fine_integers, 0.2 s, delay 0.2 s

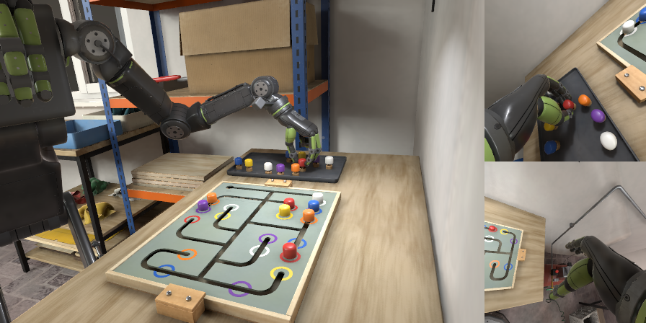R 511 10 312, 0 0 -100, 100 0 0, 96, tips 15 -12 123, 21 106 124, 4 106 125, -13 107 122, -28 104 102. L 355 622 38, -1 0 -100, -89 -45 1, 15, tips 15 -31 124, 24 -61 125, 6 -60 125, -10 -40 64, -21 -39 57. Base. Camera 945 -40 329, -75 58 -31, 63 77 -8
51092,1021,31164,22218,22207,-39,9600,1493,-1203,12306,2112,10564,12424,394,10632,12533,-1255,10668,12163,-2816,10435,10223,35507,62197,3772,26702,-16447,-87,1484,1509,-3076,12400,2397,-6115,12519,579,-6004,12489,-974,-4044,6381,-2100,-3899,5742,0,0,0

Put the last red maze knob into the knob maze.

51062,1035,31182,22218,22208,-47,9600,1492,-1200,12307,2112,10562,12425,393,10631,12533,-1256,10666,12164,-2816,10434,10224,34670,57744,8246,26721,-16460,-75,0,1607,-4270,12044,2295,-5414,12318,575,-5571,12324,-967,-4035,5947,-2021,-3894,5361,-4,-10,1
